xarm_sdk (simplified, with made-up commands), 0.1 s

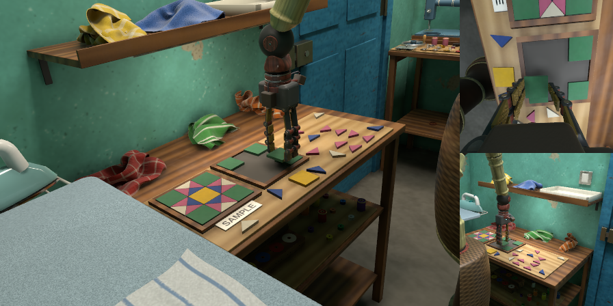R 525 222 825, 0 0 -100, 100 8 0, 54. Camera -150 893 1273, 72 -54 -43, -63 -77 -9
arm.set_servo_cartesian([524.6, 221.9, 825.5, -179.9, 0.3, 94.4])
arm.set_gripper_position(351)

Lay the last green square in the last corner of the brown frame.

arm.set_servo_cartesian([519.6, 274.8, 820.5, -180.1, -0.1, 95.9])
arm.set_gripper_position(314)
